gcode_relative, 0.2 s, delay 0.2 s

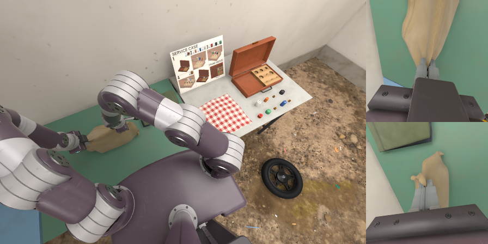R 452 132 187, 37 3 -93, -93 -6 -37, 4. L 431 337 185, 35 2 -94, -93 -6 -35, 7. Base. Camera 2 -22 895, 42 -19 -89, -40 -92 0

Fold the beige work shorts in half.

T1 G91 G1 X-6.8 Y-0.2 Z-6.0 A-0.1 B0.9 C-0.1 S0.0
T2 G91 G1 X-6.7 Y-0.5 Z-5.5 A-0.2 B0.9 C0.0 S5.6
